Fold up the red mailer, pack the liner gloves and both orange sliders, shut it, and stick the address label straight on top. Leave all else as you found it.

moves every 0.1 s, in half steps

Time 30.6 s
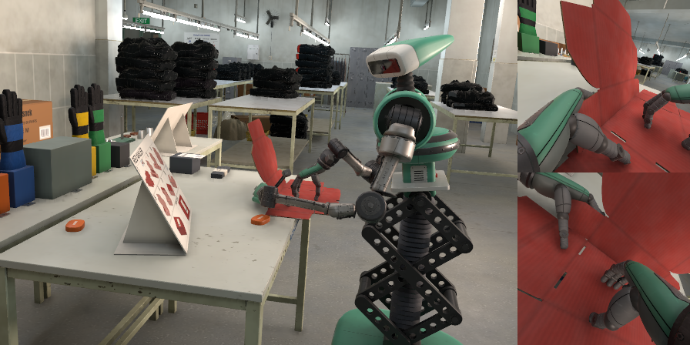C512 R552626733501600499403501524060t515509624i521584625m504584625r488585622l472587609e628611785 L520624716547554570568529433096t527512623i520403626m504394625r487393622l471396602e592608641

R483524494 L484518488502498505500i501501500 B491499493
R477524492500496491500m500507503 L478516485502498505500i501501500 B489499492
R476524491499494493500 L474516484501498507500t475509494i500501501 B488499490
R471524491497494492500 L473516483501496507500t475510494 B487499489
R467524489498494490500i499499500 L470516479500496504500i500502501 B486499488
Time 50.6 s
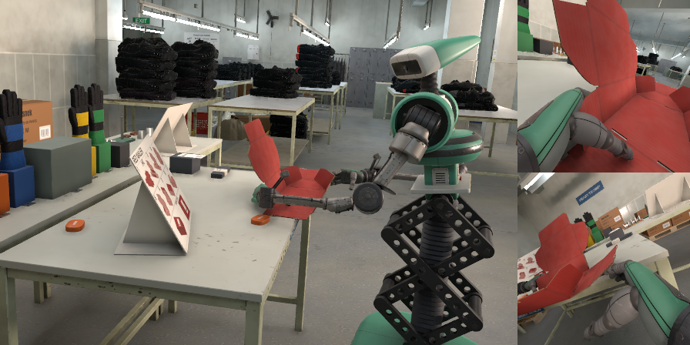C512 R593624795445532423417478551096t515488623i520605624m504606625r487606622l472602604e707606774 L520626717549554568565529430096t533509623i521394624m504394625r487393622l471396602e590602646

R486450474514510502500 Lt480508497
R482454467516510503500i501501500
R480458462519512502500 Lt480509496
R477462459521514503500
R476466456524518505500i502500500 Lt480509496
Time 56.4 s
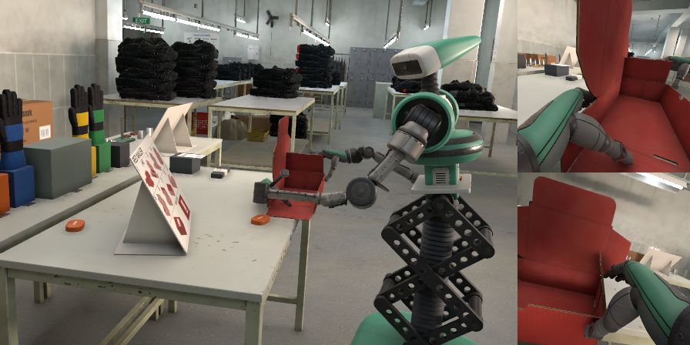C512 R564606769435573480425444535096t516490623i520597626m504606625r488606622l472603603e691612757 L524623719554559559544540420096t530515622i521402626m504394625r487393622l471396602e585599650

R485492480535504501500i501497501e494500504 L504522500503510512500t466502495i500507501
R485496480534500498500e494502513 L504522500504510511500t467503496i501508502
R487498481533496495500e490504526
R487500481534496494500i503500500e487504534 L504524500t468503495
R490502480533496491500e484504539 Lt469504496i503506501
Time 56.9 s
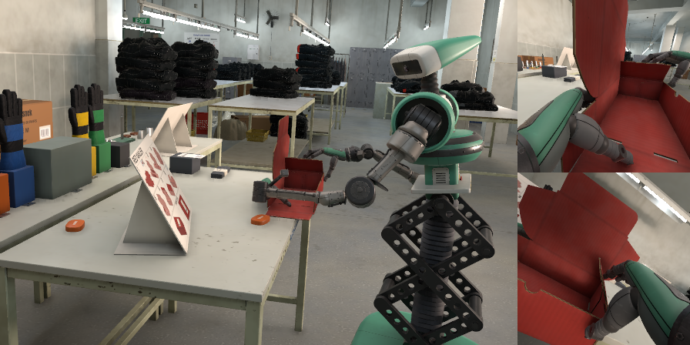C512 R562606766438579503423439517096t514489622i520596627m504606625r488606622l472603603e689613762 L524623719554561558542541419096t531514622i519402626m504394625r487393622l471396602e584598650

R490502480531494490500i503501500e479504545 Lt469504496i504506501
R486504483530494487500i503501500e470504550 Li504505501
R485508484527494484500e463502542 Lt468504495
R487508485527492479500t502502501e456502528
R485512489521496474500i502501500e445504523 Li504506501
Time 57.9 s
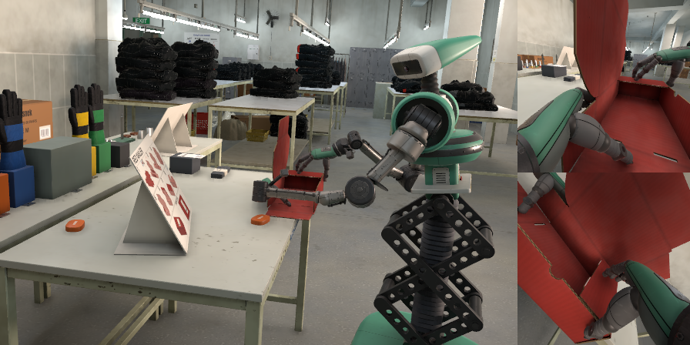C512 R559611762476593526403475498096t515489623i522599626m504606625r488606622l472603603e663612779 L524623719554561558542540418096t531513622i520401626m504394625r487393622l471396602e584598650

R490512507498494466500i499501499e438482524
R497500512497486468500t501503500 Lt469504496
R502492514497480472500 Li504508502
R505490513498478475500t499502500i499500500 Lt470504496
R503490512500476476500i499497501 Lt471504496
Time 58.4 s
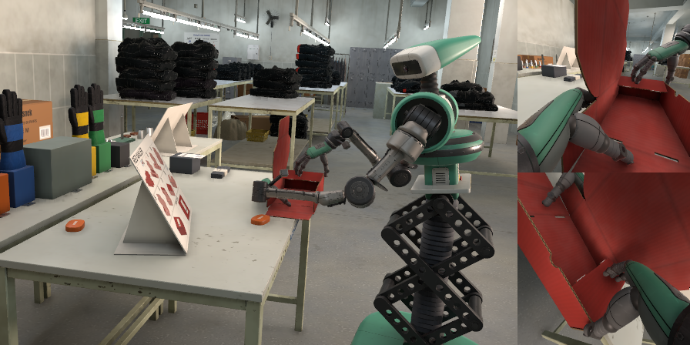C512 R560610765496597523401500483096t517491623i521602625m503609625r488606622l472603603e651608784 L524623719554561558541540418096t532514622i521401626m504394625r487393622l471396602e584598650

R500490513504474478500t498501500i499496501m501497500
R498494514503472484500m501496501 Li504507501
R495498515502472490500i500496501 Li503507501
R493504515499478502500t499498501i500496501 Li503506501
R488510512494486513500t500497501i500496501m500497501
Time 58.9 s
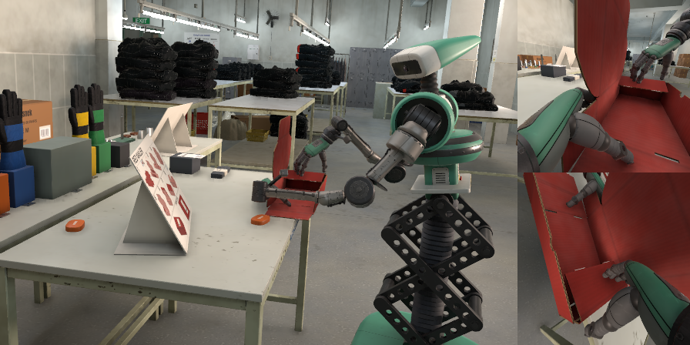C512 R560608768498597524408508462095t515491623i521598626m504606625r488606622l472603603e647605789 L524623719555561557541540418096t532514622i522402626m504394625r487393622l471396602e584598650

R485516509490496522500t500496500 Li502506501
R488518503488506525500m499500500
R491514500492510518500m500502500 L505522498506504507500
Ri499499500 Lt472504497i502507502
Ri499500500
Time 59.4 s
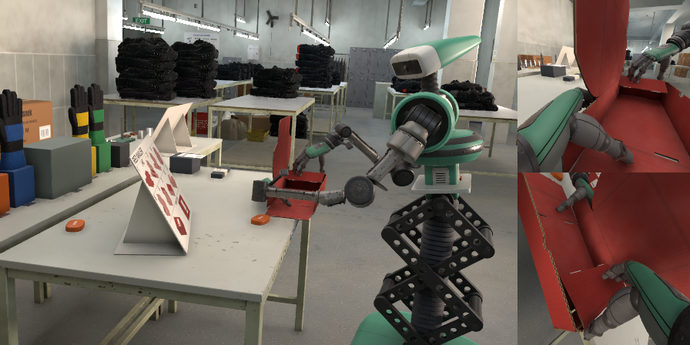C512 R557611769483597517408490463096t515488623i521594627m504606626r488606622l472603603e656608788 L524623719554562557541540418096t532513622i522401626m504394625r487393622l471396602e584598650

Lt473504497i501508502
R497504501m500500499 Lt474505497
R497504501500500500500t500503501i500499501m500497500r500498500l500497502 Li501507501
R497504501500494500500t500508501i500496499m500492499r500492500l500493504 L506522501
R498504499497488501500t500511501i501494499m500488500r500489500l500490505 L506522501505506504500t473504497
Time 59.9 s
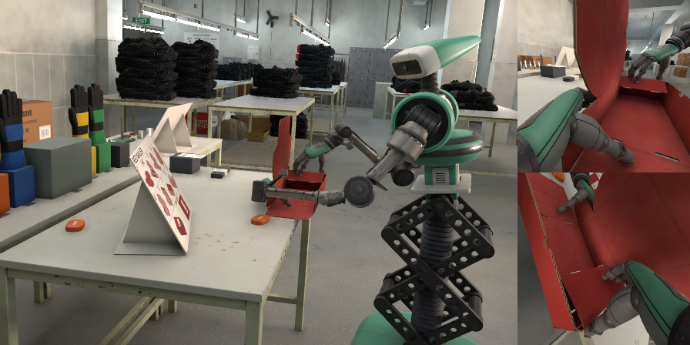C512 R557611769482597516409490460089t516493624i520593627m504601625r488601622l472598605e657608789 L524623719555562557540540418096t532513622i521402626m504394625r487393622l471396602e584598650

R500506500496484500500t500511501i501495498m500488500r500490499l500490504
R502506501496482500500t499512500i501493499m500488500r500489499l500490503 Lt472504497
R500506500496482500500t499511500i500497500m500489500r500489500l500497501 L505522498506504505500i501507502
R500506500496482500500t500504500i500495500m500495500r500495500l500497500 Lt471504497
R497506501496480498500t500504500m500495500r500496500 Lt471503497i500507502
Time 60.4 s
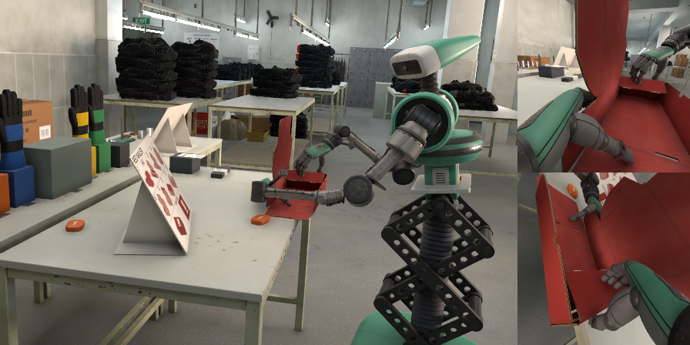C512 R558611768478597509417486446067t515506624i521586626m504590625r488587622l472588609e658607792 L524623719556561557539541418096t532513622i521401626m504394625r487393622l471396602e583597651

R496504500497478497500t500499500m500495500
R493504501496476494500t500499500m500495500r500498500 Lt470503497i501507501
R493504501496474494500t501514499i500492500 Li501506501
R495506502495474496500t502530496i500484499m501493500 Lt470503497i502505501
R495506502495474496500t503538492i499481497m501490499 Lt470502497i502504501
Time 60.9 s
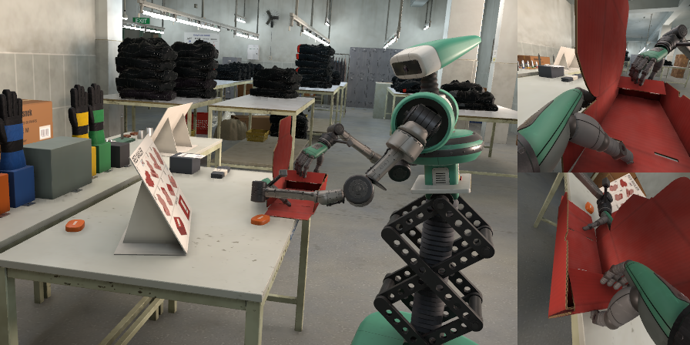C512 R557612769480598501431486429047t515518624i521577625m504583625r488585621l472587609e655605796 L524623719556561556539540417096t532513622i520401626m504394625r487393622l471396602e583597651

R494504499498472495500t500494500i500505500m501499500
R491502496500468496500t500487500i500512500
R492502494500468496500t500483501i501515501m500505501
R495504497500468496500t500491500m500503501 Li502504501
R496504500500468496500t500499500i500500501 Li502504501
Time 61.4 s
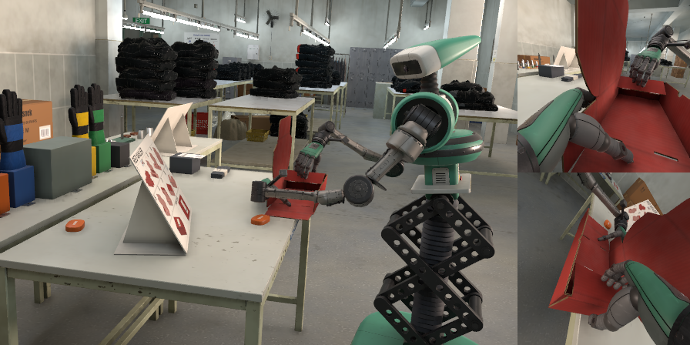C512 R556612768484599495453488412065t515506624i521588625m504585625r488585621l472587609e649601799 L524623719556561556539540417096t532513623i520400626m504394625r487393622l471396602e583597651

R496504500500470496500i500497500m500501500 Lt471502497
R496504498501470494500t500503500
R496502498501470494500
R496502500502482496500
R497502501501494498500i500499500m500499500 Li502504501
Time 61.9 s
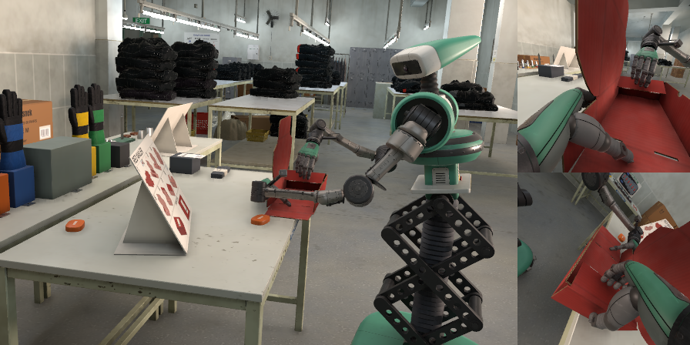C512 R556613768489599492474490404061t515509624i521585625m504586625r488585621l472587609e641596800 L524623719556561556539540417096t532513623i521400626m504394625r487393622l471396602e583597651

Lt471502497
hold
Lt472502497
Rm500499500 Lt473502497
R496506500 Lt474502497
Ri500498500m500498500
R496506500 Lt476503498
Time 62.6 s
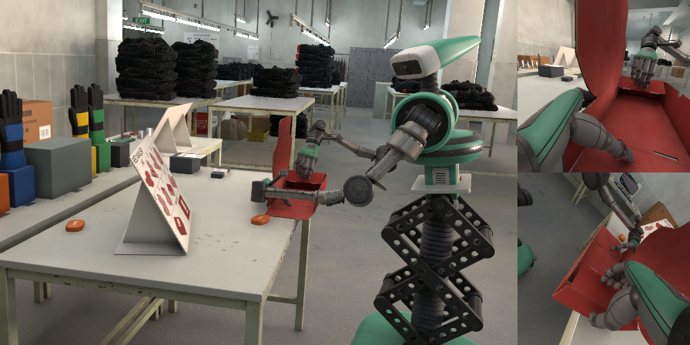C512 R556613768489599492474489404060t515509624i521584625m504585625r488585621l472587609e641596800 L524623719556561556539540417096t533512622i521400626m504394625r487393622l471396602e583597651

Lt476503498
Lt478503498i502504501
Lt478503498
Rm499499500 Lt475503498
R494510504504500500500t500505500i500495500m500495500r500495500l500493500 Lt477503498
R488524508515502500500
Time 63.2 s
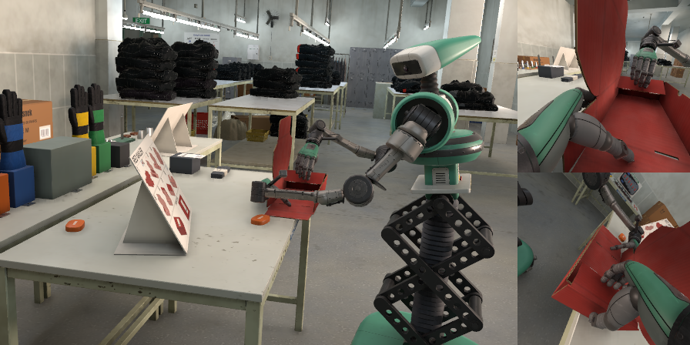C512 R556614768489599493474490404058t515510624i521583625m504584625r488584621l472586609e641596800 L524623719556561556539541417096t533512622i521400626m504394625r487393622l471396602e583597651

R484534510522504501500t500505500i499500500m501500500r500495500l500494500 Lt481504498
R486538511523504502500t500504500i500502500m500502500r500495500l500494500
R486540511523502502500t500504500r500495500l500494500 Lt479504498
R484540510523502502500t500504500r500495500l500494500 L506520501t481504498
R488530508519502502500t500504500r500501500l500494500 Li501505501
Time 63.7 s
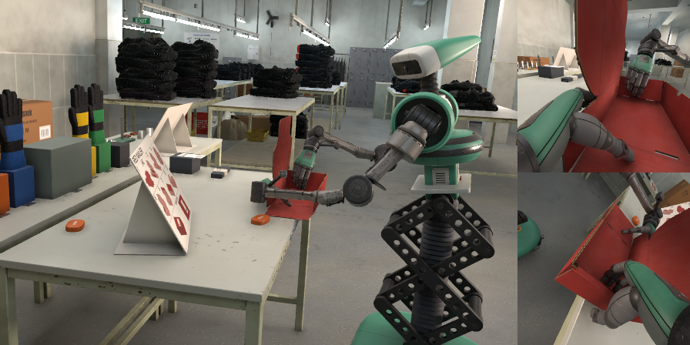C512 R552623771487598514471510405052t515517624i521584625m504583625r488577621l473575609e640596800 L524623719555561556539541417096t534512622i521400626m504394625r487393622l471396602e583597651

R494516504t500504500r500501500l500494500
Rt499504500l500495500
Rl500495500
Rt500503500l500495500
Rt500503500l500500501 Li501506501
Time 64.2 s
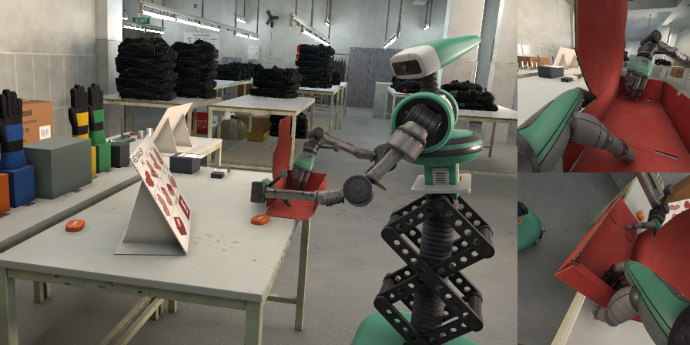C512 R552624772486598517471513405046t515522624i521583625m504583625r488578621l472568609e640596800 L524624719555561556539541417096t534512622i521400626m504394625r487393622l471396602e583597651

Rt500503500l500501500
Rt500503500
Rt500503500 Li501507502
Rt500503500 Li501508502
Rt500503500
Rt500503500
Rt500503500
R498506504498500499500t500503500
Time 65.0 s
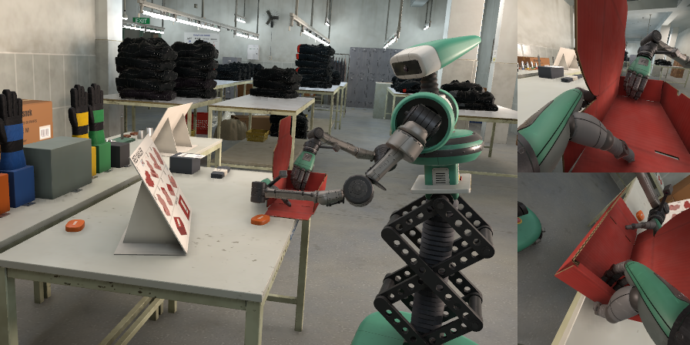C512 R552624772486598517471513405040t515528624i521584625m504583625r488579621l472569609e640596800 L524623719555561557539541418096t534512622i521400626m504394625r487393622l471396602e583597651

R498504504493500501500t500502499i500498500m500499500l500511500
R499502506488498501500t501517494i499489499m500494499r500498500
R499500506485498504500t503531486i499480497m500490498r500495500 Li500508502
R498496504482498505500t504536483i499478497m500489498r500494499
R498494499482498505500t504531484r500498500l500499500
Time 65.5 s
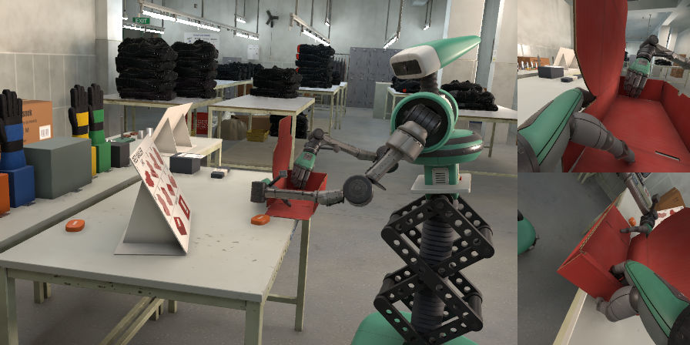C512 R552625774483598505472500404023t516538621i521576625m504576624r488575621l473580609e643597801 L524623719555561557539541418096t534513621i520402626m504394625r487393622l471396602e583597651

R499494497482496505500t504531485i500481496m500492499r500495499l500497500 Li501507501
R499496497482496505500i500481495m500492498r500495499
R497496497480496504500t503528486i500481495m500492498r500495499l500497500 Li501505501
R497494497480496504500t503527486i499483495m500492498r500496500l500497500 Li501507502
R497494497482496505500i499485496r500496500
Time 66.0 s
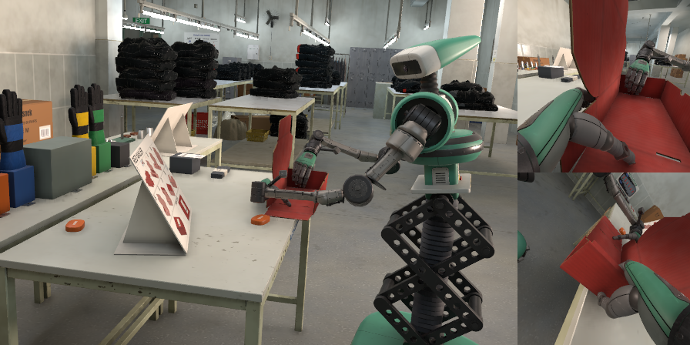C512 R553624775479597490475485404005t517546620i521565623m504567622r488569621l473576609e645598800 L524623719555561556539541417096t534515621i520403627m504394625r487393622l471396602e583597651

Rt502524487m500495499l500497500 Li501504501
Rt502525487m500497500r500497500l500497500 Li501503500
Rr500497500 Li502501500
Rr500497500l500497500 Li502501500
Rr500498500 Li502501500
Rr500501500 Li501501500
Rt501525486
hold
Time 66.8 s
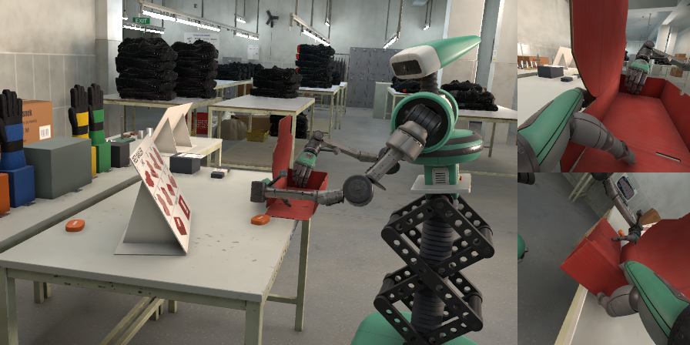C512 R553624775479597488476483404004t517546621i521564624m504566623r488568621l472572609e645598800 L524624719556561556538541417096t534514621i521402626m504394625r487393622l471396602e583597651

R496496494493500501500r500498500l501498500
R496494498490498502500r500497499
R497494501487498505500 Li501502501
R497494505487498505500r500501500l500499500 Li501503501
R499494506487498505500r500501500
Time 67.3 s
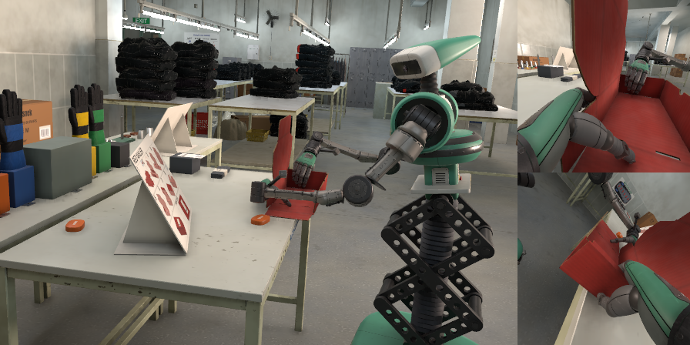C512 R553624775478596485477480405004t516545621i521564623m504566623r487567621l473572609e645598800 L524624719556561556538541417096t535513621i521401626m504394625r487393622l471396602e583597651

R499492506r501500500
Rt501526486r500498500
Li501504501
hold
Rr500501500
hold
Li501503501
Rt500525486r500499500
R500494504488498503500 Li501503500
R500494504485498504500
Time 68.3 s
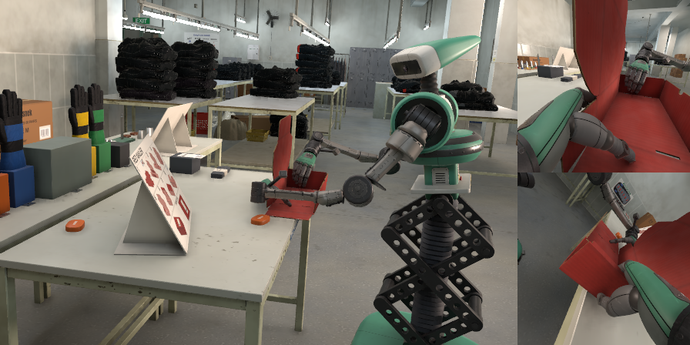C512 R553624775478596484477479405005t516545622i521564623m504565623r488567621l473572609e646598800 L524624719556561556538541417096t536512622i521401626m504394625r487393622l471396602e583597651

R500494504482498505500 Li501502500
R500494504481498507500m500498499r500501500 Li501505501
R500492504481496507500 Li501505502
R500492504 Li500506502
Rt501528485i500491498r500499500 Li500507502
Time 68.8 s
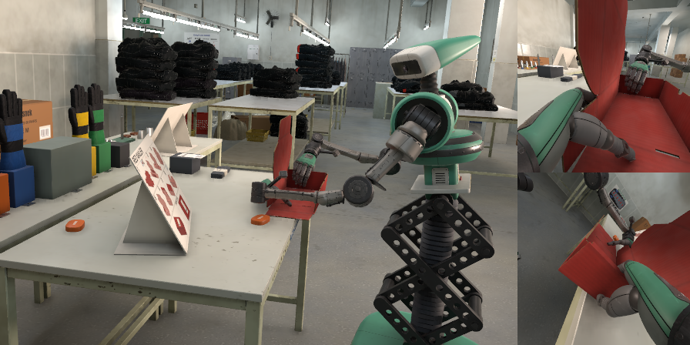C512 R553624776477595479478473406006t516543622i521563623m504565623r488567621l473573609e646599800 L524624719556561556539541417096t536511622i521401626m504394625r487393622l471396602e583597651

Li501504500
hold
Rr500501500 Li501503500
hold
hold
R486492507488494503500 L496516498503498503500i501505501
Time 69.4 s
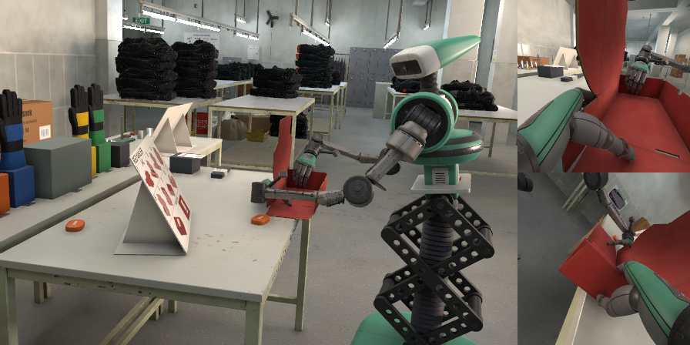C512 R553624776477595478478473406006t515543622i521564623m504565623r488568621l473572609e646599800 L524624719556561556539541417096t536511622i521401625m504394625r487393622l471396602e583597651

R472492509488492503500i500491498r500498500 L487516499503496503500i501505502
R465492508489490504500 L481516498505496504500i500506502
R466492506489490504500 L481514498504496506500i500507502
R477492503r500503500 L488514497
Li500505501
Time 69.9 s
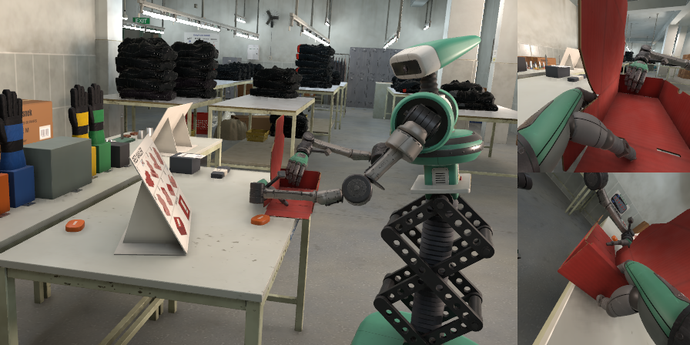C512 R545624777478595476483472405007t515542623i521563623m504565623r488567621l473572609e637594799 L520624720553561559543541420096t538511622i521403627m504394625r487393622l471396602e582597652

R500490500
Rt501529484i499493498r500496499 Li500504500
Lt478506498i500503500
R499498502t500523489i500494499r500497499
Rt500508497i500498500m500499500r500502500l500499500 Li501505501
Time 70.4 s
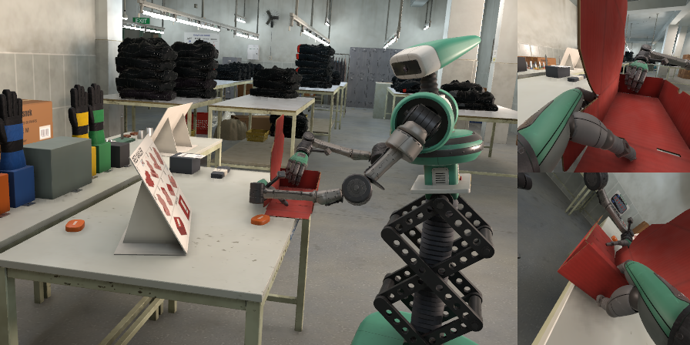C512 R545623777478595476483472405007t515542623i521563623m504565623r487566621l473572609e637594799 L520624720553561559543541420096t537511622i520403626m504394625r487393622l471396602e582597652

Rt500499500i501500500m500501500r500504501l500501500
Rt500499500i500501500m500502500r500504501l500502500 Li501505502
Rt500499499i500502500m500503500r500504501l500503500
R500502500t500499499i500503500m500503500r500504500l500503500
Rt500494500i500506501m500505501r500505500l500504500 Li501502500
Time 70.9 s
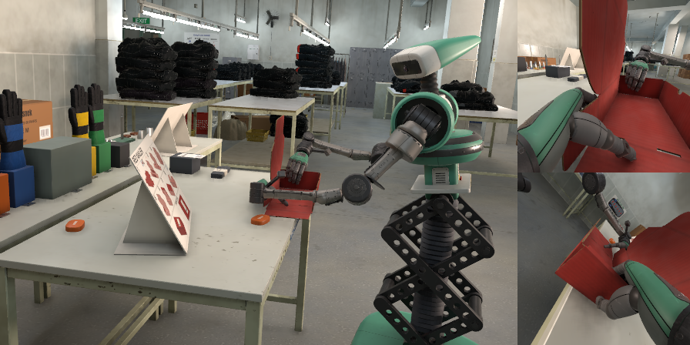C512 R546623777477593472484468406013t515538623i521566624m504568623r487572622l473575609e637594799 L520624720552561559543541420096t537512622i520404627m504394625r487393622l471396602e582596652

Rt500488501i500507501r500502500l500502500 Li501500499
Rt500488501m500503502r500499500l500499500 Li501498499
Rt500491501i500502501m500500502r500497500l500497500 Li502496498
R498502499501500503500i500499501m500498501r500496500l500496500 Li502494498
R495500497509504513500i500497501r500498500l500496500 Li502492497
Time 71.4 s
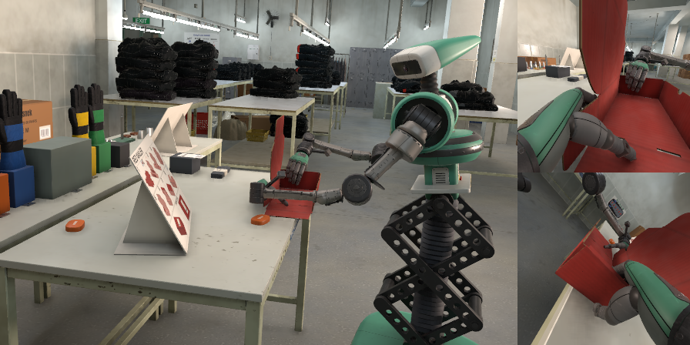C512 R545623777475593473485469406030t515526624i521571625m504570625r487570621l473574609e637595799 L520624720552561559543541420096t537511622i521402627m504394625r487393622l471396602e582597652

R491496496519506522500t500499500m500499500 Li502491497
R487494494522508528500t500499500 Li502491497
R487496494523508531500 Li502492497
R490496493522508528500 Li502492497
R489496495522508528500e531520490 Lt478507498
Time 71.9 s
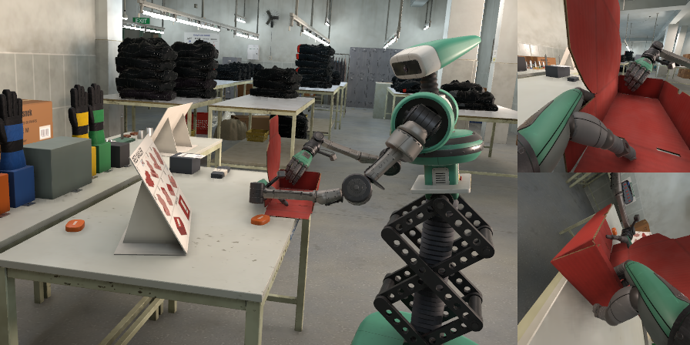C512 R542621777451587494484484403030t515525624i521569626m504569625r487570621l473572609e646599799 L520624720553561559543541419096t537511622i522395624m504394625r487393622l471396602e582596652

R487498494523508531500
R487498494523508531500
R489498495522508528500 Lt475507497
R489500495521506527500 Lt478507498i501497499
R491510496514504517500 Lt477507498i500497499
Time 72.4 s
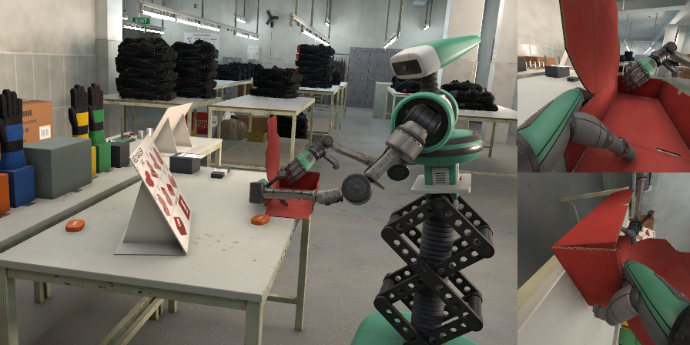C512 R538620776430570514479499402030t515525624i521569626m504569625r487570621l473572609e654604796 L520624720553561559543541419096t537511622i522392623m504394625r487393622l471396602e582596652

R495522497 Lt475507497
R498528499
R498528499 Lt475507497i500502501
R498534499 Lt479507497i500504501
R499540502 Lt477507497i500504502
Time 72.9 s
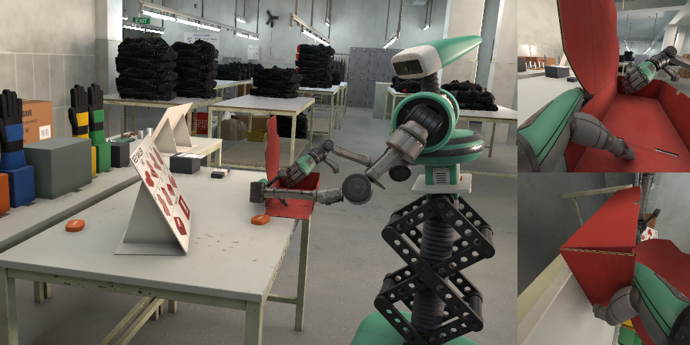C512 R538624775430570515478500402030t515525624i521569626m504569625r487570621l473572609e655605795 L521624719553561559542541419096t535511622i521391623m504394625r487393622l471396602e582596652

R498540504 Lt480508497i500504502
Li500504502
Lt480509497i500505502
hold
R495530506t500497500i500503500m500503500r500503500l499503500
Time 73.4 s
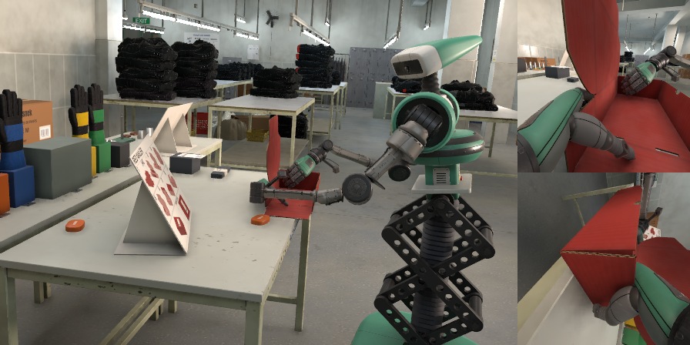C512 R539625775433572516478501403030t515524624i521569626m504569625r487570621l473572609e654604795 L520624719552561559542542419096t536511622i521394624m504394625r487393622l471396602e582596652

R497516507500498504500t500490500i500509500m500509500r500508500l500508500 Lt479510497i501504501
R498500508499498502500t500482500i500514500m500514500r500513500l500511500 Lt476509496
R498484508497496501500t501476499i500517500m500517500r500515500l500516500
R498470508496496498500t500481500i500518500m500517500r500517500l500516498
R501462503495498496500t500484500i500516500m500518500r500519500l500515496 Lt476509497i500502501
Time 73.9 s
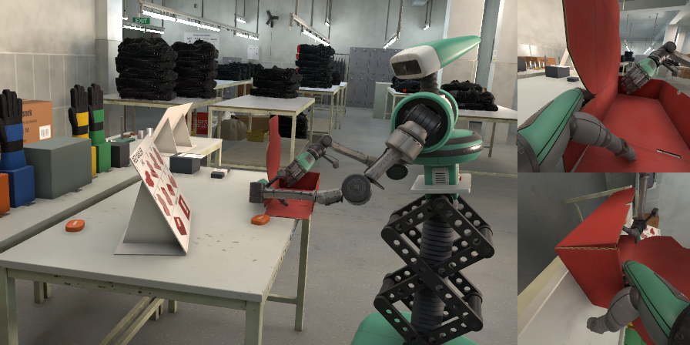C512 R539620777435575515479501402077t515499624i521591626m504591625r487590622l473593608e653603797 L520624720553561559543541419096t536512622i521396624m504394625r487393622l471396602e582596652

R502460501497500492500t500487499i500514499m500518500r500518500l499514494 Lt475508497
R506458496495502482500i500509499r500511500 Lt476508497i500501500
R510452493493504472500i500508499r500507500 L502516496503502503500t478508497i501500500
R513448491491506467500e454478503
R516448490490506465500 Li501500500
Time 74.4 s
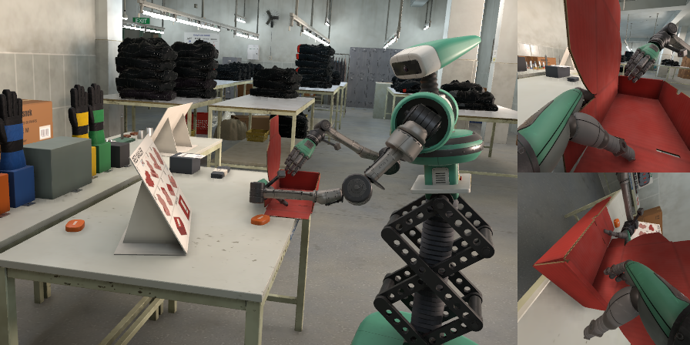C512 R542609776450586512476500403096t515488623i521606624m504606625r487606622l472602603e645598800 L520624720553561559543541419096t536511622i521395624m504394625r487393622l471396602e582596652

R515450487490506465500l500502499 Lt479508497
R512456484492508465500 L499516497503500503500t479508497
R501474454492508465500 L496518494503494499500t478507497i500502500
R493494424491508467500 L493518490503486495500i500503501
R487512415491510472500 L492520490502482492500t477506498i500499500
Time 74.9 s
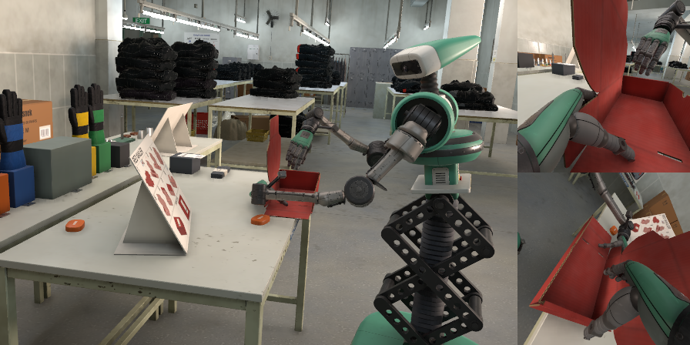C512 R546601763483598506469500405096t515488623i521605625m504606625r487607622l472604602e631592797 L519625719551559563551539423096t536511622i521397625m504394625r487393622l471396602e584598651

R487526423491508476500e471490478 L490520489502482492500t476506498
R491556452494504484500e495502491 L490518489501482494500t476505498i500497499
R495588482498502495500e519520493 L489518491501480494500t475505498
R496602498 L491518491502480492500t474504499
R498598504 L492516490501482494500t474503499
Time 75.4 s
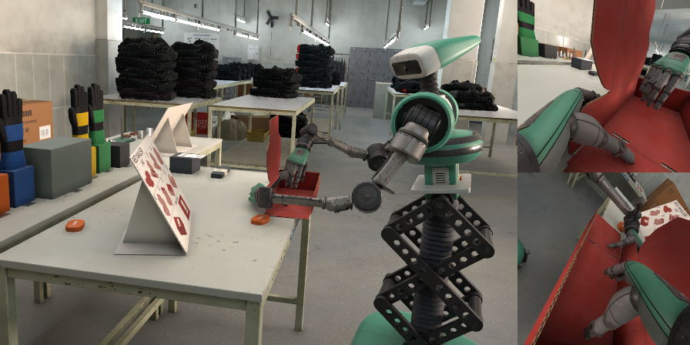C512 R545620755492600503465500406096t515488623i521605625m504606625r487607622l472604602e631594792 L517626718544555571568531433096t533514621i521394624m504394625r487393622l471396602e590601647

R498578504 L493502492501490498500t474501499
R497552501 L495488496502496501500t474501499
R498526499 L499478497t476500498
L497474492t481499498
L482476467501502503500t486499498
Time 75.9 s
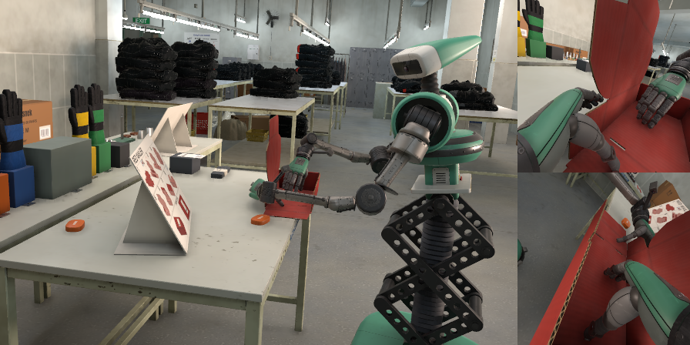C512 R544627755490599501466498406096t515487623i521605625m504605624r487607622l472604602e634597791 L516620716542555572570531436096t506515619i521394624m504394625r487393622l472396602e592602645

Ri500502499m500502501 L469480442497504503500t498499501
L465490427489506504500t508499503
L468496426485506504500t511499503
Ri500504499m499503502 L469500424482508505500t509499502
L472502428481508507500
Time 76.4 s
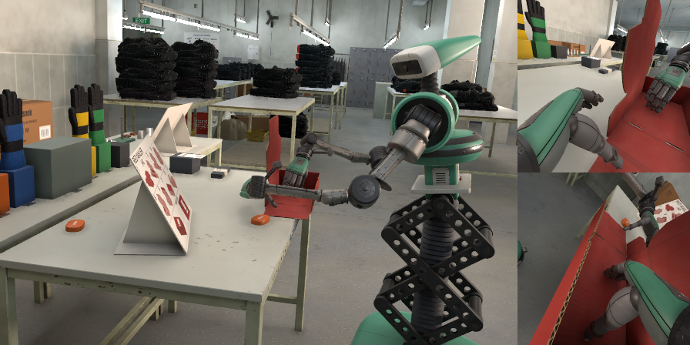C512 R544627755490599501466498406096t515487623i521605624m504605625r487607622l472604602e634597791 L509618696544564563565526429096t514513623i521394624m504394625r487393622l471396602e584595639

Rt500502501 L481498441478508514500
Ri500501500 L492494455475506521500
Ri500499500m499504501 L498494462473506525500
L500494462473506525500
L500494462474504523500
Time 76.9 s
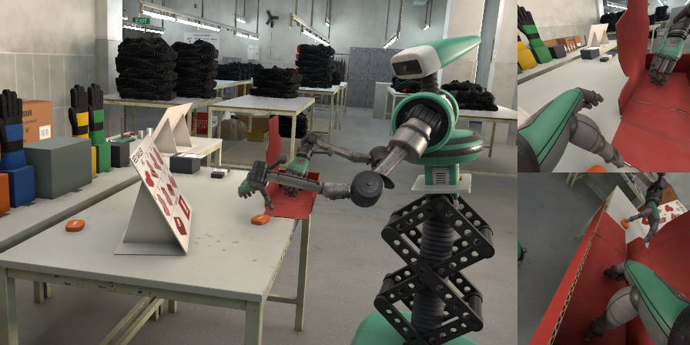C512 R545627755490599501466497406096t515487623i521603625m504605625r487607622l472604602e634597792 L507617683531585543556521420096t515512623i521394624m504394625r487393622l471396602e584590630

Rt501502500m499505500 L500494467474504523500e515486458
Rm499505501 L499496484477506527500
Ri500504499 L499500506482506529500
Ri500505499m498506501 L499504522486506531500
Rt501503501m498506500 L498502528487508534500
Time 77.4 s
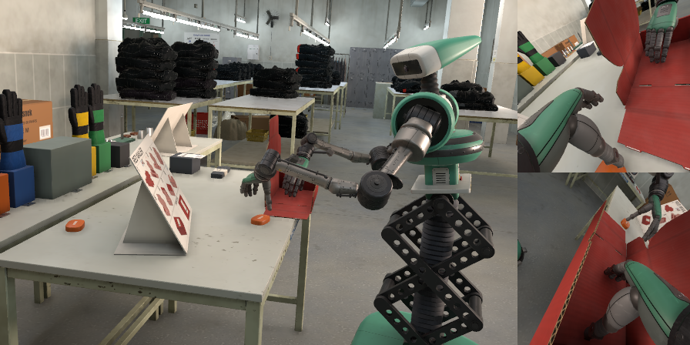C512 R545627755490599501466497406096t515488622i521606624m504606626r487607622l472604602e634597792 L507617681511596527548519414096t515512623i521394624m504394625r487393622l471396602e589589623

Ri500501500 L499502530487508534500
Rt502504501 L499504530488506530500
L500504520492504518500
Rt502505501
Rm500501500
